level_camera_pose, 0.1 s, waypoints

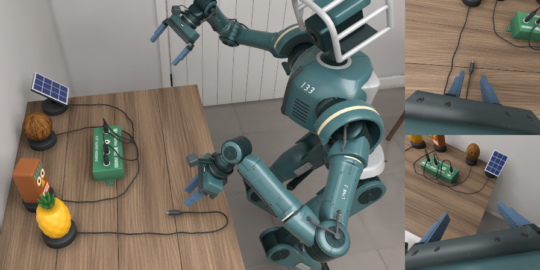R -134 801 1279, -67 68 -29, -64 -34 68, 110. L -41 926 749, -58 81 -3, -2 2 100, 36. Base. Camera 1847, 0 68 73, 100 1 0
R466700570433568471436466568110 L490732437442581497498502600036 B500500500

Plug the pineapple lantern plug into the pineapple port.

R467700570434569471435466568110 L489735437442581498499502600036 B500501500
